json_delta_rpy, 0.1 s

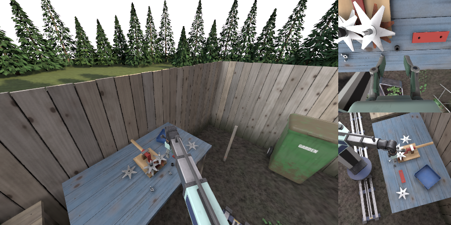R 641 331 132, 0 0 -100, 87 -49 0, 46. Base. Camera 43 192 840, 85 21 -48, 24 -97 0

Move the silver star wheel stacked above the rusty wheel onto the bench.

{"arm": {"position": {"x": -3.4, "y": 19.4, "z": 7.0}}}
